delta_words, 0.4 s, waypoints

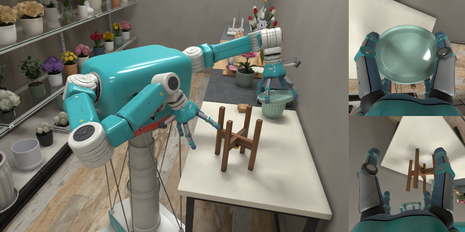R 91 512 831, 53 84 10, 29 -29 91, 126, tips 0 -72 123, 73 0 123, 0 73 123, -73 0 123. L 392 443 977, 20 96 -22, 71 -29 -64, 126, tips 0 73 123, 72 0 122, 0 -70 122, -72 0 122. Base. Camera 763, 1 48 88, 100 -1 0

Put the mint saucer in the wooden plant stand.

R right 6 up 37 away 15 tipnear 15 ccw 16 tipleft 9t500500500i500500500m500500500r500500500 L left 75 down 7 away 6 tipaway 8 cw 12 tipleft 3 close 11t500480505i467506505m500529505r532506505 B500500500
